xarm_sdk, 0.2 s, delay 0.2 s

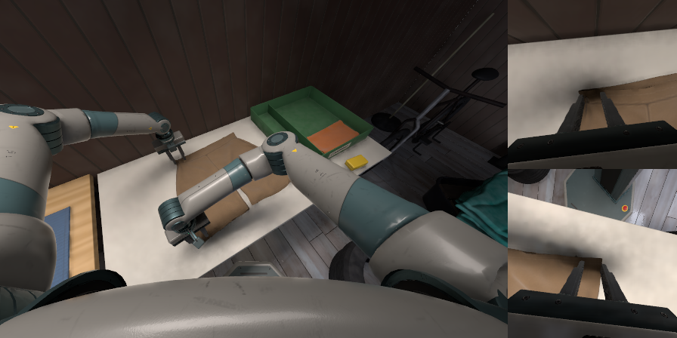R 295 216 25, 0 0 -100, -59 81 0, 40. L 688 396 26, 9 6 -99, 57 -82 0, 40. Base. Head 0 54. Camera 129 3 729, 58 0 -82, 0 -100 0
right.set_servo_cartesian([294.8, 215.8, 24.6, -179.9, -0.1, -144.0])
right.set_gripper_position(265)
left.set_servo_cartesian([688.3, 396.0, 26.4, 179.8, -5.9, 34.7])
left.set_gripper_position(263)
base.move(0.0, 0.0, 0.0)
head.move(-0.1, 54.5)

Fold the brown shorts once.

right.set_servo_cartesian([294.7, 215.7, 22.0, -180.0, 0.0, -144.0])
left.set_servo_cartesian([688.6, 394.8, 23.3, 179.8, -5.9, 34.7])
base.move(-0.1, 0.1, 0.0)
